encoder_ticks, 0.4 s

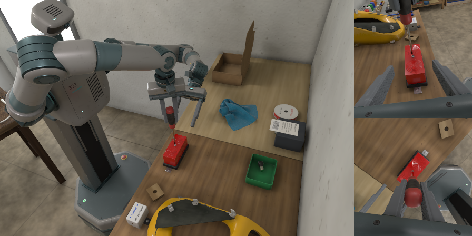R joints 134 5 -122 95 -45 67 119, 543 39 231, 0 -1 -100, -78 -62 0, 29. L joints 50 58 -48 120 -72 54 -37, 531 133 126, 11 -86 -50, -99 -13 0, 85. Torso joints 626. Base. Camera 978 -520 875, -43 60 -67, 85 52 -9
3569,2101,655,3128,1539,2805,3400,29,2618,2711,1500,3412,1230,2662,1625,85,626,0,0,2048

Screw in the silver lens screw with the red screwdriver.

3472,2148,794,3125,1412,2911,2790,19,2616,2711,1500,3412,1230,2660,1623,85,627,0,0,2048
